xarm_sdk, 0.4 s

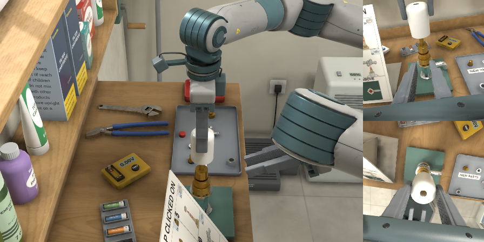R 677 60 1087, 0 0 -100, 16 -99 0, 51. L 566 45 1010, 90 14 -42, 16 -99 0, 26. Base. Camera 554 853 1775, 16 -76 -62, -98 -20 -1
right.set_servo_cartesian([676.6, 60.1, 1087.0, -180.0, 0.2, 9.1])
right.set_gripper_position(336)
left.set_servo_cartesian([565.6, 44.7, 1010.3, 179.5, -65.1, 9.5])
left.set_gripper_position(174)
base.move(0.0, 0.0, 0.0)

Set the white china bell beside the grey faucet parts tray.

right.set_servo_cartesian([693.1, 0.2, 1114.3, -180.0, 0.1, 7.5])
right.set_gripper_position(296)
left.set_servo_cartesian([565.8, 44.7, 1010.1, 179.6, -65.1, 9.4])
base.move(0.0, 0.2, 0.0)
